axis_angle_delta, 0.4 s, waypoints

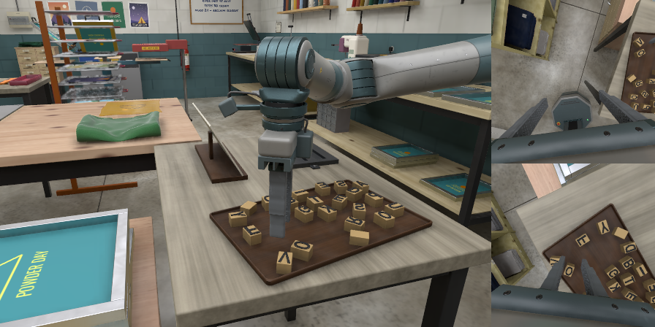R 675 -448 61, -1 0 -100, -82 -57 1, 41. L 565 -98 218, 0 0 -100, 0 -100 0, 128. Base. Camera 1047 -86 361, -59 -72 -35, -77 64 -1

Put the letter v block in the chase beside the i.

right position: 3.4 3.5 -0.8; rotation: -0.04 -0.13 0.99 4.6
left position: 0.0 0.0 0.0
base: 0.0 0.0 0.0
